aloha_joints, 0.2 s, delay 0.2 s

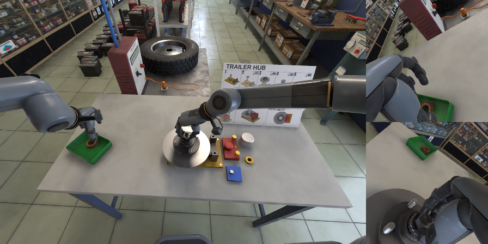R joints 84 64 -102 103 -62 27 142, 491 -34 986, 1 2 -100, 31 95 2, 20, tips 17 30 123, 25 67 125, 6 66 126, -14 43 57. L joints 110 101 -122 124 -119 50 -109, 491 304 1037, 1 0 -100, -97 -26 -1, 29, tips 18 -16 108, 27 -78 109, 6 -44 75, -13 -40 66. Torso joints 728. Head -2 49. Camera 130 -3 1480, 66 -2 -75, -4 -100 0
[1.927, 1.768, -2.129, 2.164, -2.080, 0.865, -1.899, 0.30, 0.018, -0.016, 0.108, 0.027, -0.078, 0.109, 0.006, -0.044, 0.075, -0.013, -0.040, 0.066, 1.472, 1.119, -1.777, 1.798, -1.081, 0.466, 2.487, 0.20, 0.017, 0.030, 0.123, 0.025, 0.067, 0.125, 0.006, 0.066, 0.126, -0.014, 0.043, 0.057, 0.728, -0.038, 0.851]

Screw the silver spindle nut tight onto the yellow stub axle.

[1.927, 1.770, -2.130, 2.164, -2.080, 0.863, -1.900, 0.30, 0.018, -0.015, 0.108, 0.027, -0.078, 0.109, 0.006, -0.044, 0.075, -0.013, -0.040, 0.066, 1.483, 1.114, -1.785, 1.799, -1.085, 0.473, 2.504, 0.31, 0.017, 0.024, 0.123, 0.025, 0.072, 0.125, 0.006, 0.071, 0.125, -0.014, 0.042, 0.059, 0.728, -0.037, 0.850]
